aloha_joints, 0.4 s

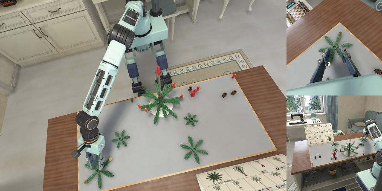R joints 17 68 -31 51 45 35 -24, 755 -402 77, 49 -27 -83, -46 -89 1, 37. Torso joints 336. Camera 842 -82 849, -44 -1 -90, 23 97 -13
[0.291, 1.195, -0.542, 0.883, 0.781, 0.608, -0.414, 0.27, 0.336]

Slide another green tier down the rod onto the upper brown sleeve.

[0.289, 1.231, -0.564, 0.833, 0.775, 0.615, -0.361, 0.27, 0.336]
